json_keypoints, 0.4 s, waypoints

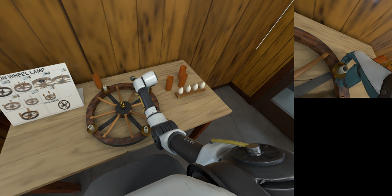R 622 -234 862, 0 3 -100, 90 -43 -1, 53, tips 15 12 124, 24 80 126, 6 80 125, -10 43 56, -22 42 51. Base. Camera 68 -29 1503, 58 -21 -78, -34 -94 0
{"arm": {"points": [621.2, -237.8, 981.6, 588.7, -217.8, 862.1, 654.7, -249.6, 861.3], "thumb": [15.3, 11.7, 124.4], "index": [24.0, 79.8, 125.8], "middle": [6.4, 80.2, 125.0], "ring": [-10.5, 43.3, 55.6], "little": [-22.0, 41.6, 50.9]}, "base": [0.0, 0.0, 0.000]}

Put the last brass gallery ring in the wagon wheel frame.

{"arm": {"points": [621.5, -237.4, 975.8, 595.9, -220.7, 856.1, 648.2, -245.9, 855.5], "thumb": [15.8, 22.7, 123.8], "index": [22.9, 73.7, 125.3], "middle": [6.5, 75.2, 124.4], "ring": [-10.2, 42.8, 55.7], "little": [-21.4, 41.1, 51.4]}, "base": [-0.1, 0.0, 0.000]}
